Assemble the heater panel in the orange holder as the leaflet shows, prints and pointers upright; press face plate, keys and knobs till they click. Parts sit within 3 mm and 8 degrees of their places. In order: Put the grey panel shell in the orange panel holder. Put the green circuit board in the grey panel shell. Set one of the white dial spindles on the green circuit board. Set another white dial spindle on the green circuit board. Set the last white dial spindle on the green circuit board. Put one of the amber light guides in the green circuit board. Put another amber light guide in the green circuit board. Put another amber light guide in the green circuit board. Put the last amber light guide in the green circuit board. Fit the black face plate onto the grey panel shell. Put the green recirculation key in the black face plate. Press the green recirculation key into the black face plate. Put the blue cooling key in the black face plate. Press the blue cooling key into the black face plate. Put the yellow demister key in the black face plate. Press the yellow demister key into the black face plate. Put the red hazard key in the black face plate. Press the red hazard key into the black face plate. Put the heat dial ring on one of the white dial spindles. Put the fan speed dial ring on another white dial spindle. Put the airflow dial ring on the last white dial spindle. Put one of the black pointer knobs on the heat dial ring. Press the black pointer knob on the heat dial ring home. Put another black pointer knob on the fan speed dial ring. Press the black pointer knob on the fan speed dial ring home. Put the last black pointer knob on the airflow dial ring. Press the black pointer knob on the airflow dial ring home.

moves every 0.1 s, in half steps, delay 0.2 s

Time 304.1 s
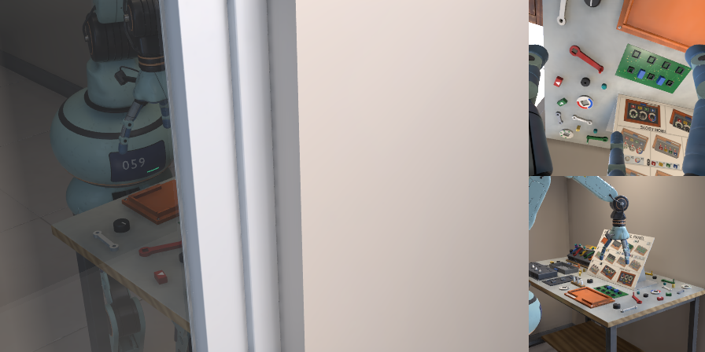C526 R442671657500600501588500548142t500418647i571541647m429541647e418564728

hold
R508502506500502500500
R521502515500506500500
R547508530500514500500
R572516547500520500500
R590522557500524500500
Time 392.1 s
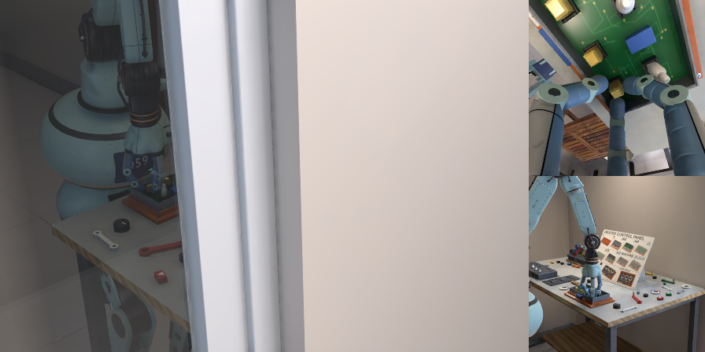C526 R428712688498600502469501405021t500480646i514508646m484510647e422569720

R500486500i504502501
R500470500t500500501
R500450500
R500440500i500499500
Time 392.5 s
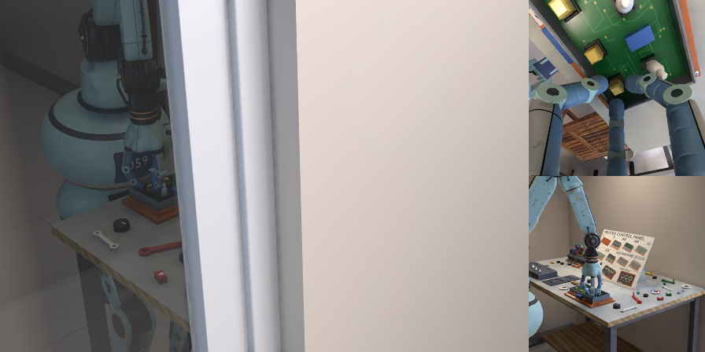C526 R428710688498600502469501405023t500481646i517510647m483509647e421568721

R500452500i499499500
R500470500
R500486500
hold
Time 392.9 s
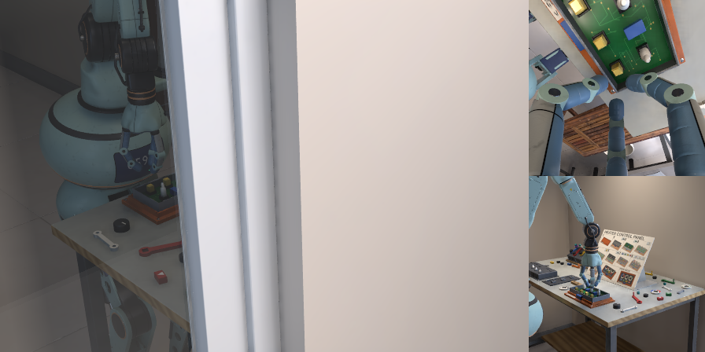C526 R428699688498600502469501405023t500481647i518510647m483509647e418563731

R500500500
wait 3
Rt500497501i502502501m498502501
Rt500482505i515509505m485509505
Rt500460505i535520505m465520505
Rt500449500i546526500m454527500
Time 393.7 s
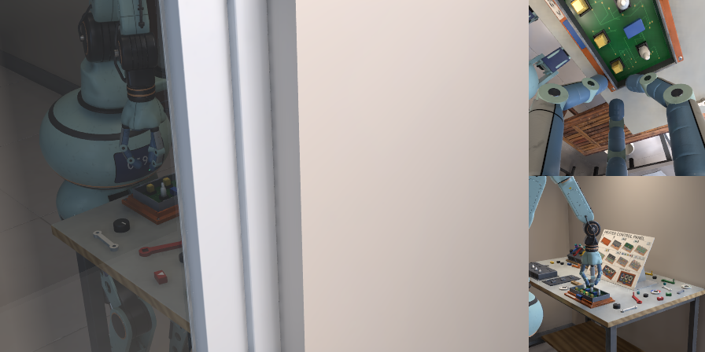C526 R428698688498600502469501405026t500478648i518511648m482510647e417562733

Rt500457495i539522495m461523495
Rt500476494
Rt500490496
Rt500498498i503502498
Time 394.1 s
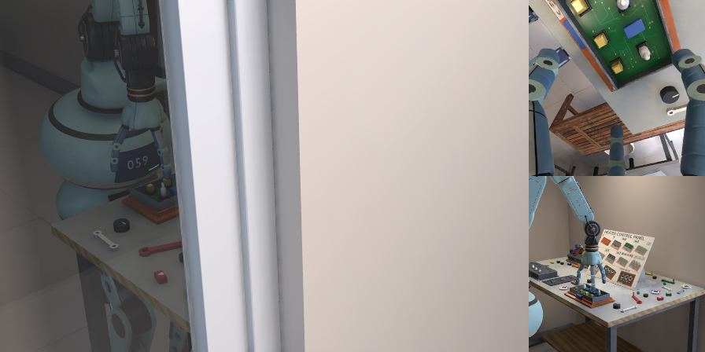C526 R428698688498600502469501405136t500423649i565537649m435538649e417562733

hold
R506500504500496500500t500513500i490495499m510494499
R520498511500492500500t500515500
R535498519500488500500i491495499m508495499
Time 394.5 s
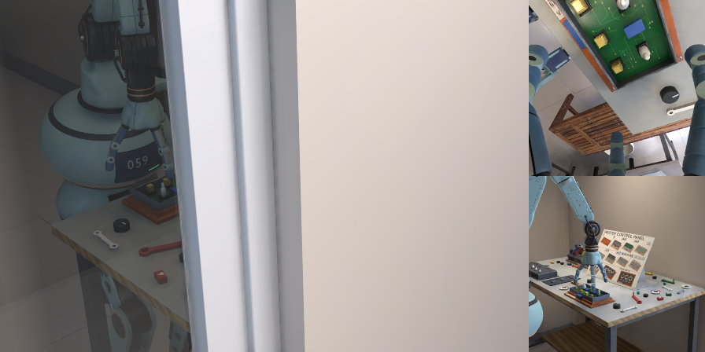C526 R428698688498600502469501405142t500419646i570540647m430541647e417562733

R547500528500484500500t500506500i491494500m509495500
R553502532500480498500t500504500i490494500m510494500
R557502534500478498500t500504500i489494500m510494500
R557502534500480498500t500505500i490494500m510494500
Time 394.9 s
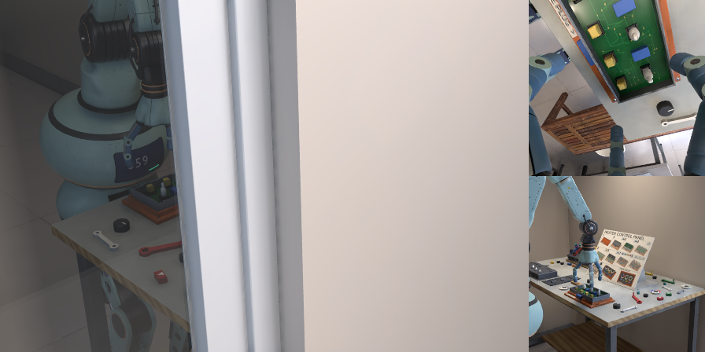C526 R436698693497600502479501402114t500435647i556532647m444533647e419562735

R557502532500480498500t500507500i490494500m510494500
R555502532500480498500t500508500i490494499m510494500
R555502532502480498500t500509500i490494495m510494496
R555502532502480498500t500509500i489494491m510494492
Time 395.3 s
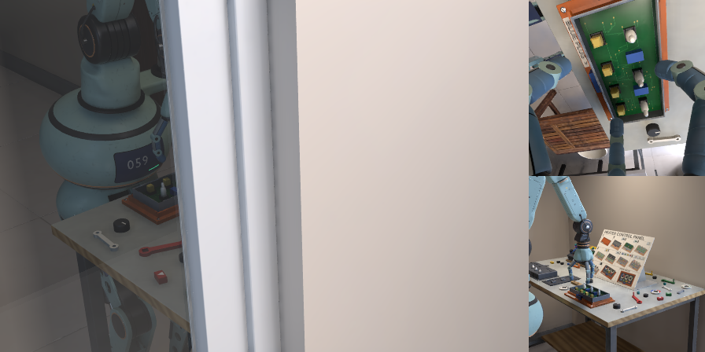C526 R449698700498600501495501400090t500442647i544525647m456525647e422562737

R557502534500480498500t500508500i488493488m512493487
R557502534500480498500t500511495i490494491m510494490
R555502532502480498500t500512491i497498495m503498494
R555502534502480498500t500512489i498499498m503499498
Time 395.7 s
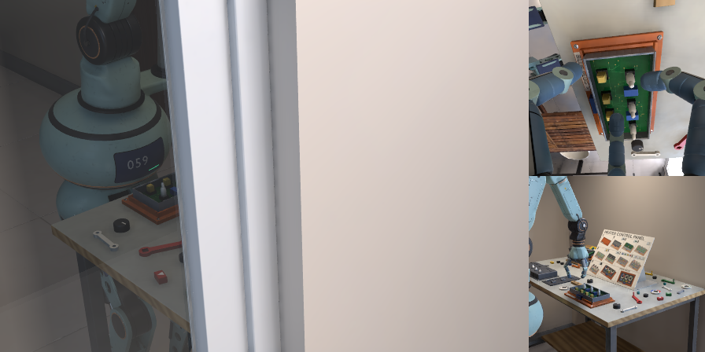C526 R461698708498600500511501401060t500453647i529516636m471517636e426562739

R555502534500478498500t500512491m501500499
R555502532500478498500t500506499i496498498m504498498
R555504534502480498500t500496504i498499500m502499500
R555506532502480498500t500498500
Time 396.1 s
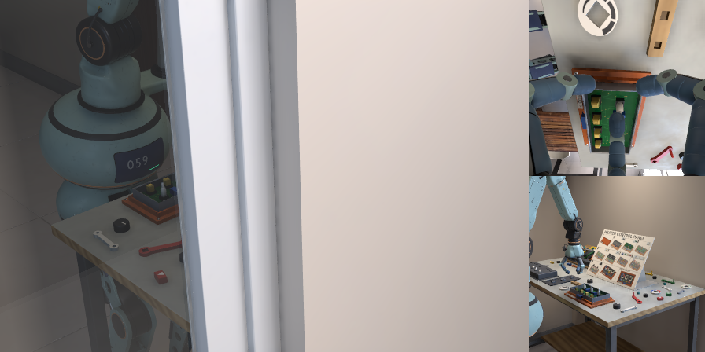C526 R473699715498600500527501404044t500469634i526515632m474515632e430564740

R557508534500480498500t500502496
R557508534500480498500t500505495
R555510534500480498500t500502498
R553512532500480498500t500501499i497498499m503498499
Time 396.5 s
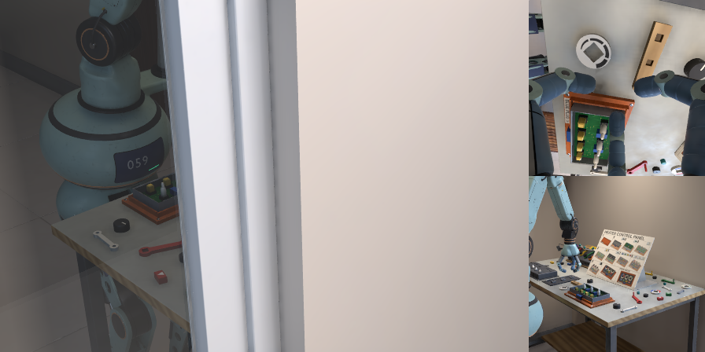C526 R485700723499600500541501409042t500469634i524514632m476514633e437566740

R555512532500480500500t500502499i500501500m499500500
R555514532500480500500i501501500m499500500
R555516532502480498500t500501500
R553518532502480498500
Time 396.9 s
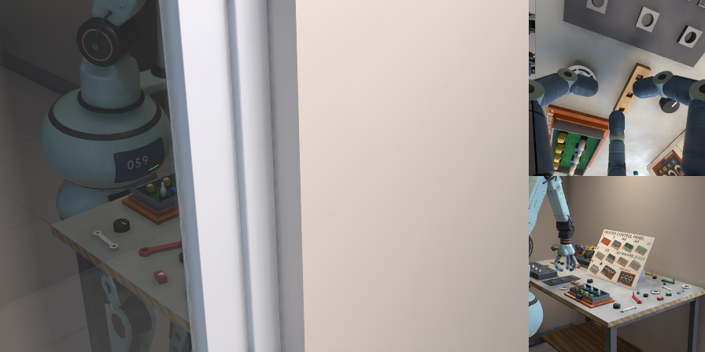C526 R497703730499600500555500416039t500471632i523513632m477513632e445570742

R551520530500482498500
R543522524500486498500
R527522517500490498500
R514516508500494498500
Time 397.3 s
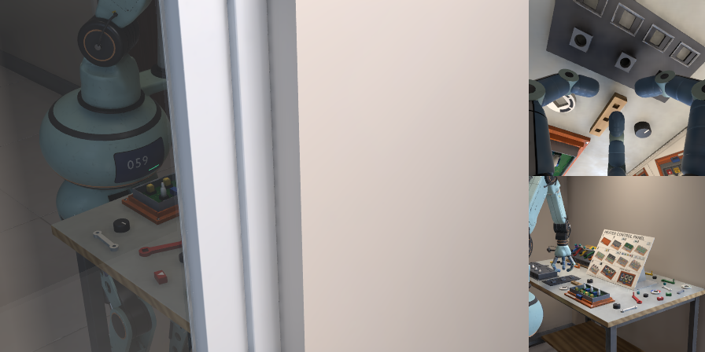C526 R508707737499600500566500425040t500472633i524514632m476514632e454575744

hold
hold
hold
hold
hold
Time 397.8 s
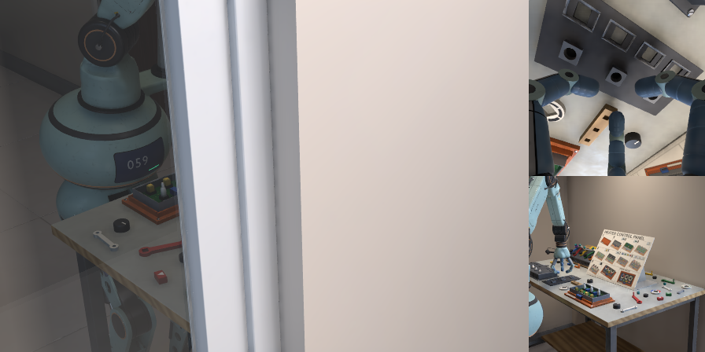C526 R511710739500600500569500427040t500472633i524514632m476514632e458578744

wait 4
R500514500
R500530500
R500542500
R500548500
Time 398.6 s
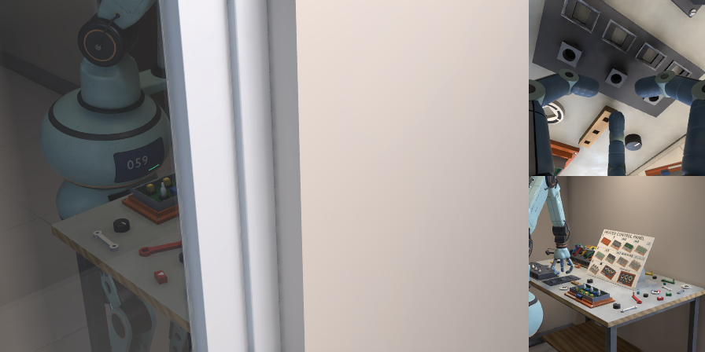C526 R511712739500600500569500427040t500472633i524514632m476514632e459578744

R500540500
R500526498
R500512498
Rt500506500i496497500m504498500
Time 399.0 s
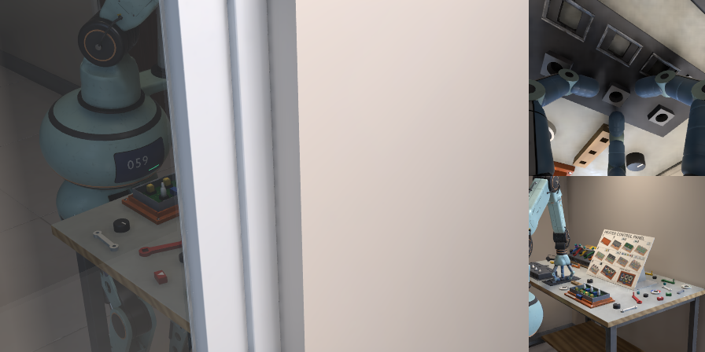C526 R511721739500600500569500427040t500472632i524514632m476514632e464584743

hold
Ri496497500m504498500
Rt500503500i496498500m504498500
Ri496498500m504498500
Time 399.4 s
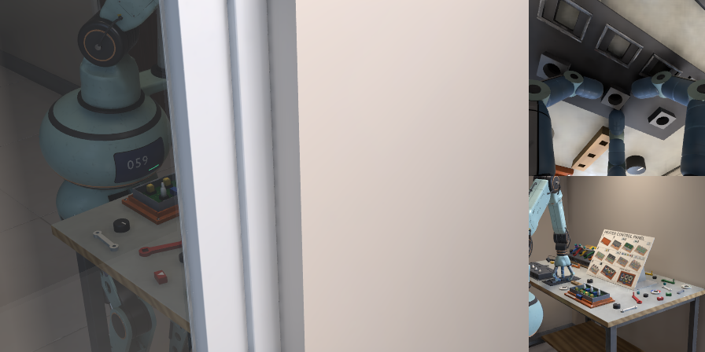C526 R511721739500600500569501427032t500477632i521512632m479512632e465585742

Rt500502500i496498500m500500501
Rt500503500i498499500m499500500
Rt500503500i501501500
Rt500499500i499500500m501500500
Rt500500499i496498498m504498498
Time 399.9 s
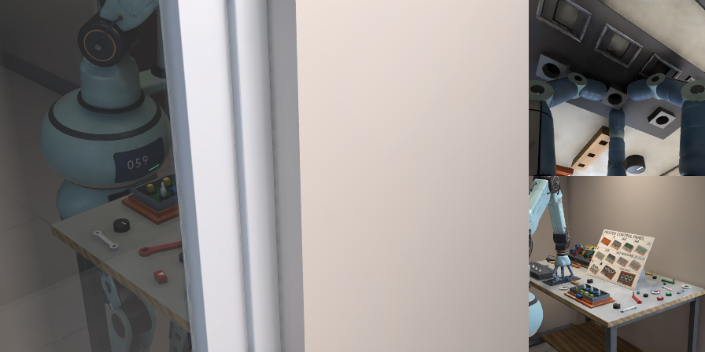C526 R511721739500600500569500427026t500480632i518510632m480512632e465585743

Rt500502499i493496497m507496497
Rt500503498
Rt500504499
hold
Rt500503499
Ri494497497
R500502500
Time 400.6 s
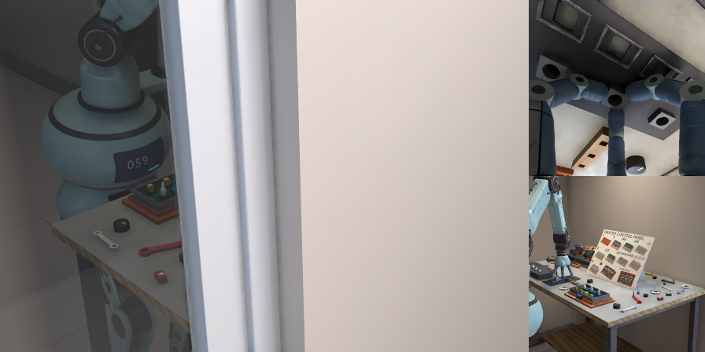C526 R511722739500600500569500427022t500481632i516509632m482510631e465585743

R500498500
R500484500
R496466498500498500500
R480446487500486500500t500501499i496498498m503500499
R463434473500474500500m504500499
R441442458500460500500t500502499i495498497m504499498
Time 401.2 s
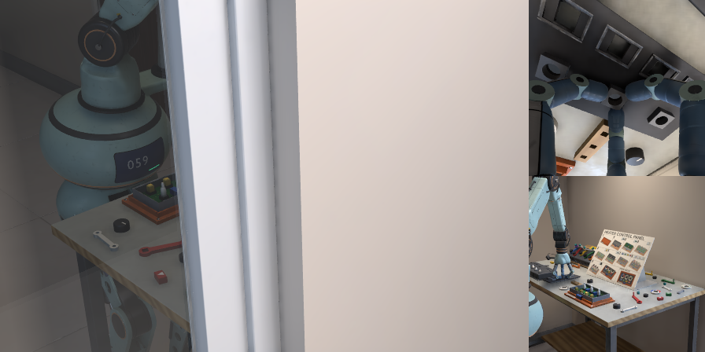C526 R510717738500600500570500429022t500481632i516509632m482509631e463582743

R428460447500450502500m505498498
R422474443500446502500i494498496m505498497
R420480441500444502500
R418484441498444502500
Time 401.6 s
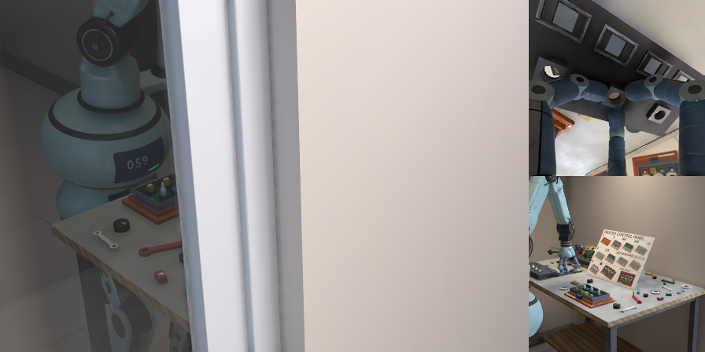C526 R497706728500600500589500455022t500481631i516509632m482510632e449572741

R418488441498444502500
R418490441500444502500i494498497
R420490441500444502500
R418488439498444502500
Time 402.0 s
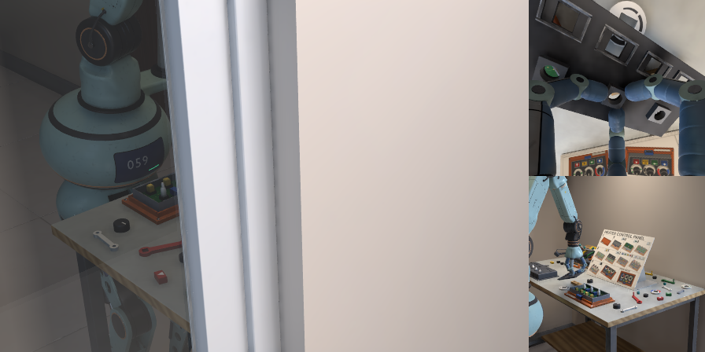C526 R479702715500600500600500496022t500481632i516509632m482510632e438567738

R418488439498446502500
R418490441500446502500
R422496443500446502500
R434506450498454502500
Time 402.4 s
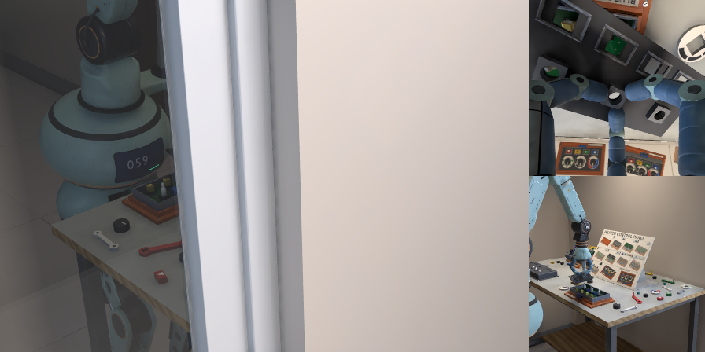C526 R462700702501600501593499537022t500481632i516509632m482510632e429564735

R447516460498464502500i494498496
R467522475500476502500
R484522487
R494514496498496500500m505498497
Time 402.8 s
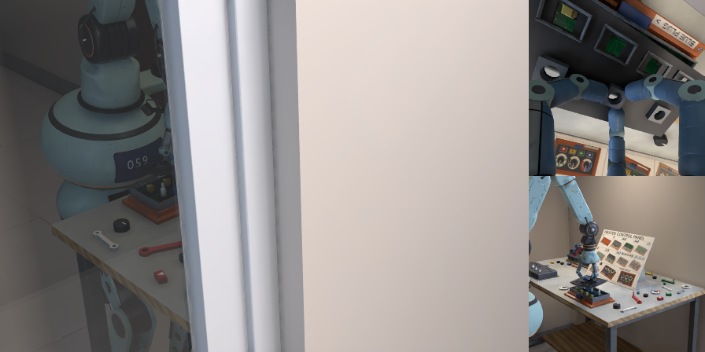C526 R449702692501600501577499564022t500481632i516509632m482510632e424564731

hold
hold
hold
hold
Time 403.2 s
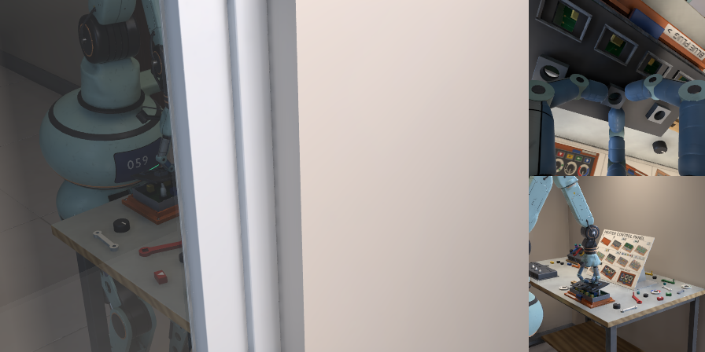C526 R447704691501600501575499567022t500481632i516509632m482510632e425566729

hold
R502500500i494499496
hold
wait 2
R500500500504500502500
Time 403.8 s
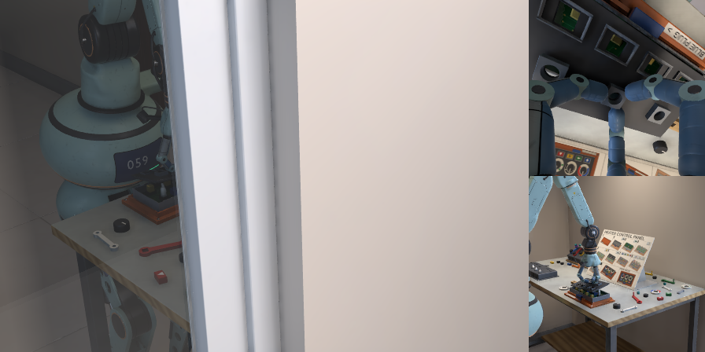C526 R448704691501600501575499567022t500481632i516509632m482510632e425566729

R500500500510500502500
R500500498512500502500
R500500498512500502500
R500500500512500502500
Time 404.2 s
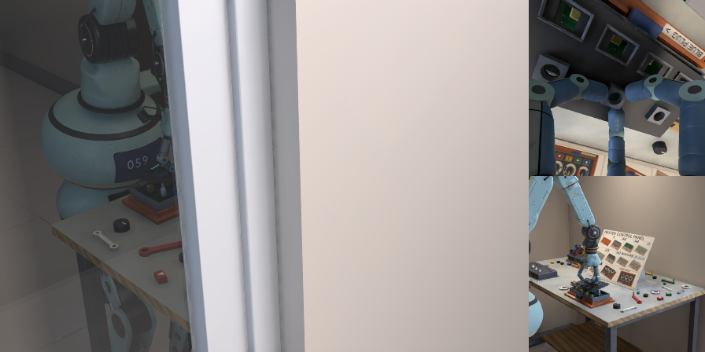C526 R448704691500600504575498566022t500481632i516509632m482510632e426567727

R500500500512500502500
R500500500514500502500
R500500498512500502500
R500500500510500502500
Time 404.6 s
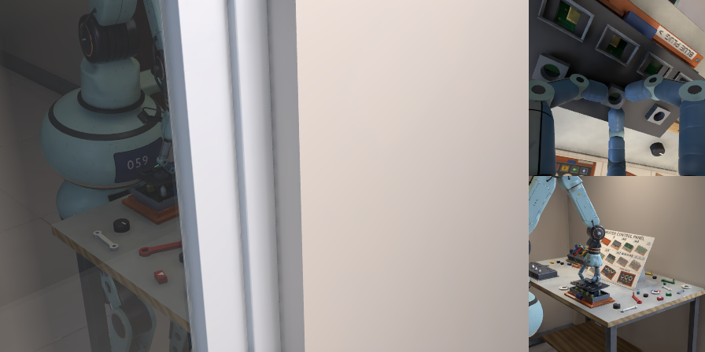C526 R448704691498599513575493566022t500481632i516509632m482510632e427568724

R500500500510500500500
hold
hold
hold
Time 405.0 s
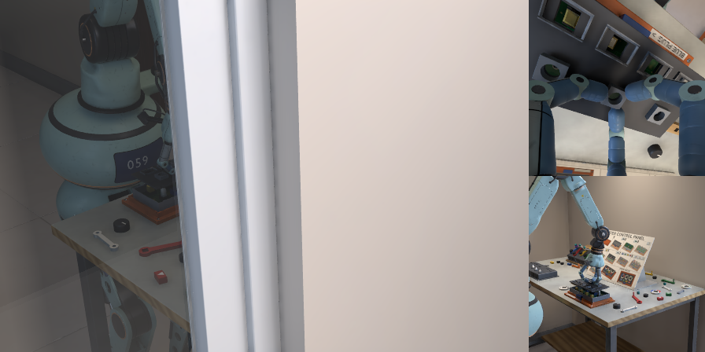C526 R448704691496598521575489565022t500481632i516509632m482510632e428570721

R500510500500498500500
R500520500
R500524500498498500500
R500524500
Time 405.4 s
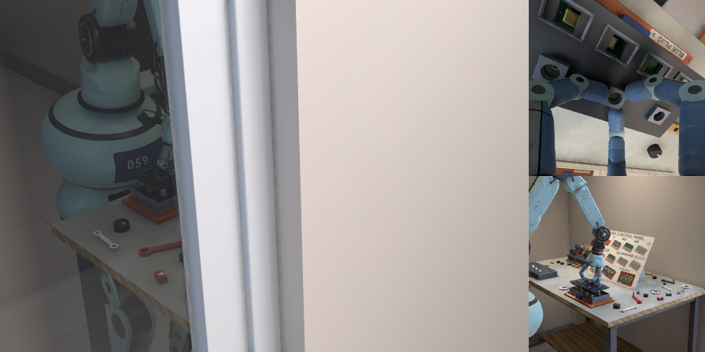C526 R448705691496597522574488566022t500481632i516509632m482510632e428571720

R500520502498500500500
R500516500496500500500
R500510500492500500500
R500506500490500498500
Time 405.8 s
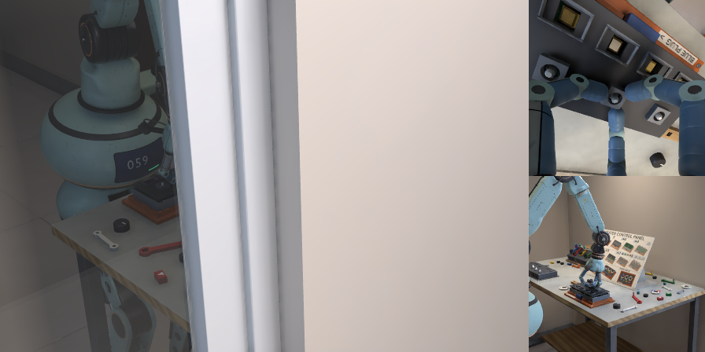C526 R448710692496598521574489566022t500481632i516509632m482510632e430573717

R500504500490502498500
R500504500490502498500
R500506500490500498500i494498498
R500508500490500500500
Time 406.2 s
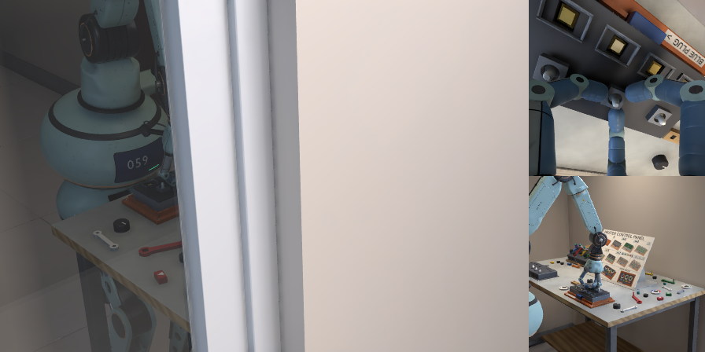C526 R448712691497599515574492567022t500481632i516509631m482510631e430573718

R500508500490502500500
R500508500490502498500
R500512500490502498500i494498499
R500516500492502500500
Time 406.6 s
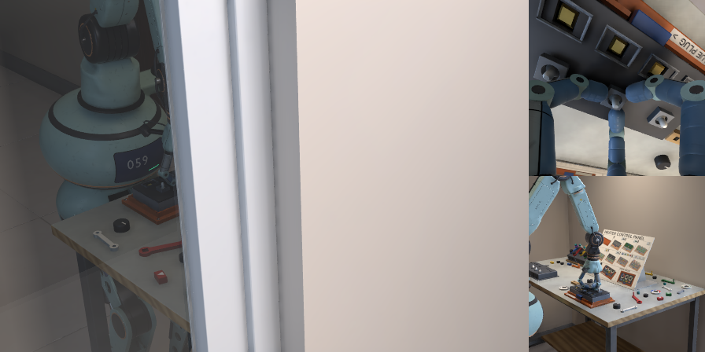C526 R448712691499600508574496567022t500481631i516510630m482510631e430571720

R500522500494500500500
R500528500i494496498m505497499
hold
hold
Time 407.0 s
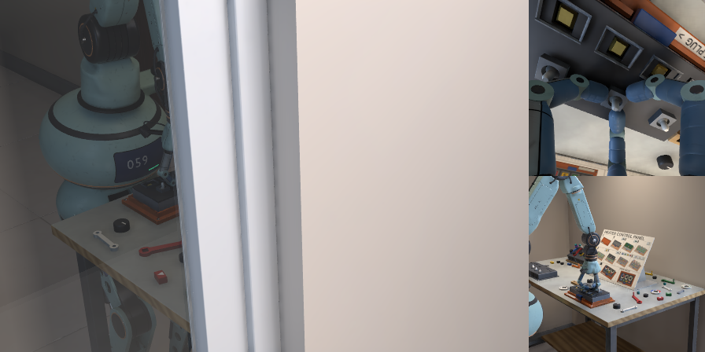C526 R447713691500600501575499566023t500482630i516510630m482510630e430571721

R500518498
R500508498
R500500500
R500496500
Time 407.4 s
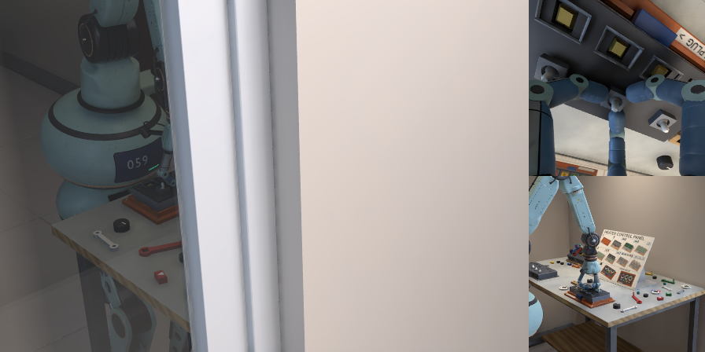C526 R447713691500600501575499566023t500482630i517510630m482510630e430571721

R500496500t500502499
Rm505498497
hold
hold
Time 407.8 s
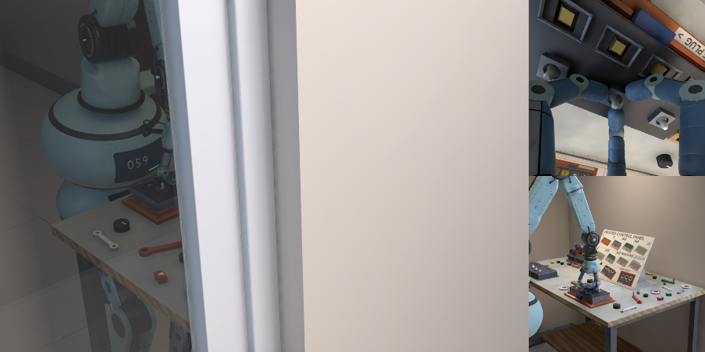C526 R448712691500600501575499566022t500481631i517509632m482509631e429570722

R500502498
R500504498t500502499i495498497m504499498
Rt500501500i498499500m501499500
R500504500t500499500i501500500m499500500
Rt500496500i503502500m497502500
Rt500495500i505503500m496503500
hold
Rt500497500i503502501
Rm498501500
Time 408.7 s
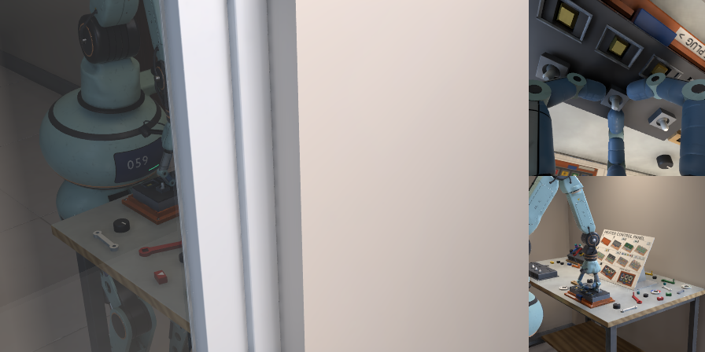C526 R448713691500600501575499566028t500478631i519510631m480511631e430571722

R500500500t500498501m498501501
R500490500i502501502m498501501
R500476500
R500460500i501501500m501500500
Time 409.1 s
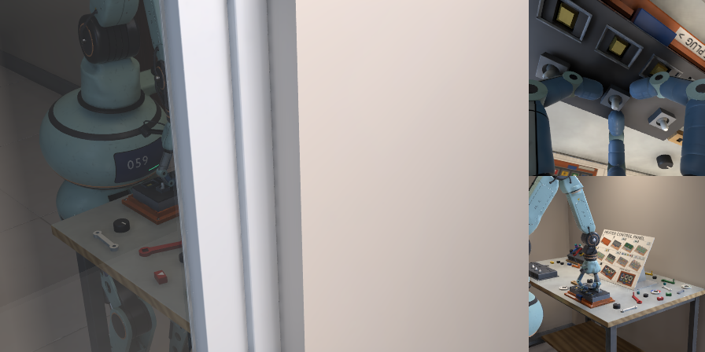C526 R448712691500600501575499566033t500475631i521511632m478512632e430570722

R500452500
R500462500m501500501
R500474500t500500501
hold
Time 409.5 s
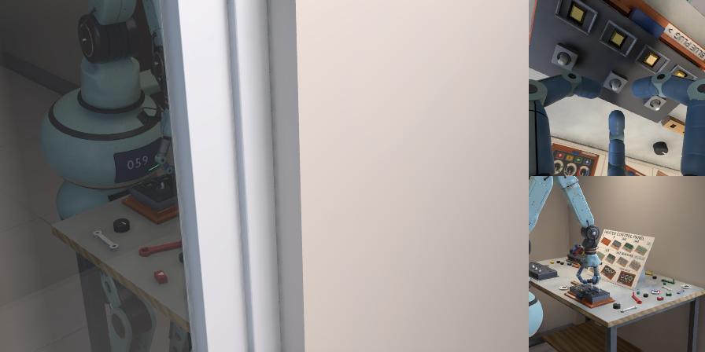C526 R448704691500600501575499566035t500474632i522512632m478513632e426566728

hold
R500500500
hold
Rt500499500i500501501m499500500
Rt500493505i506504506m494504505
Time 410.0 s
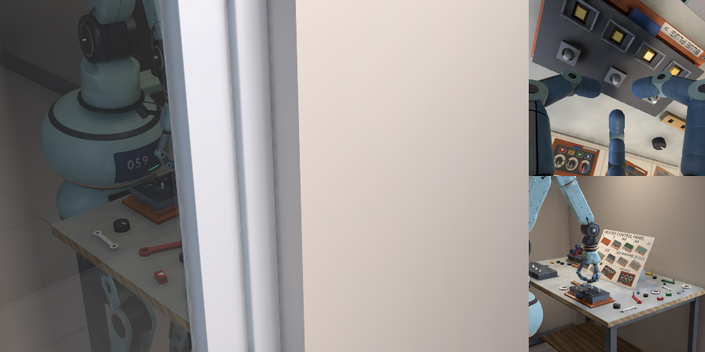C526 R448701691500600501575499566035t500474633i522512632m478513633e424565731

Rt500477514i521512515m479512514
Rt500463515i533519515m467519515
Rt500457508i537521508m463521508
Rt500468500i529517500m471517500
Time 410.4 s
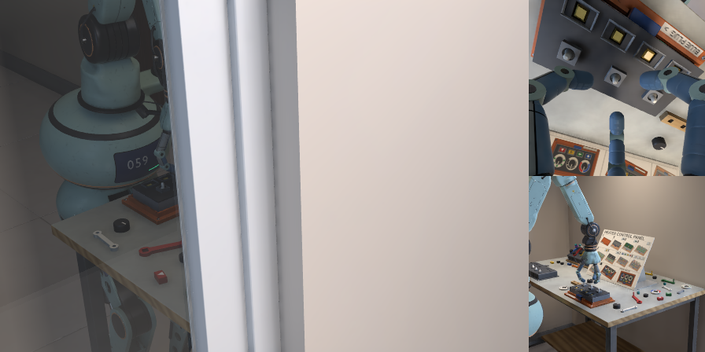C526 R448701691500600501575499566066t500459644i536520644m465520644e424565731

Rt500482497
Ri507504498
hold
Rt500499500
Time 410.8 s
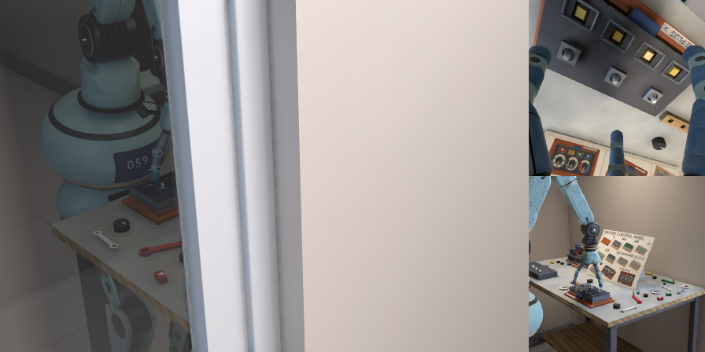C526 R448701691500600501575499566142t500420647i570540647m430540647e424565731

R500500498t500505501i495497500m505497500
R500494486t500513500i490494500m510494500
R503488472500502500500m510494500
R504488452500504500500t500509499i492495499m509495499
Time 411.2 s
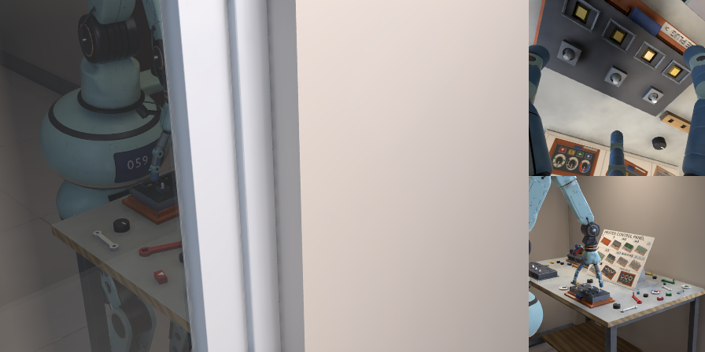C526 R448701690500600501575499567140t500422647i567539647m433539647e424565730

R504492438500504500500t500506499i492495499m509495499
R506496432500504500500t500505500i491495500m510494500
R506498430500504500500t500505500i490495500m511494500
R506498432500504500500t500507500i490494500m511494500
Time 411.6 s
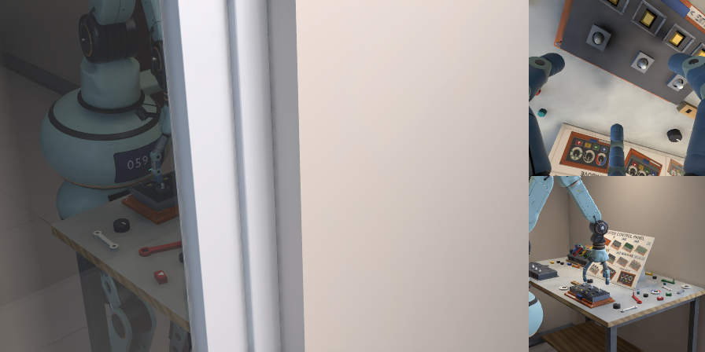C526 R449699679500600501576499565112t500435646i555532647m446531646e425566727

R506498432498504500500t500508500i490494500m510494500
R506500430498504500500t500508500i490494500m510494500
R506500430t500508500i490494500m510494500
R506500432500504500500t500508500i490494500m510494500
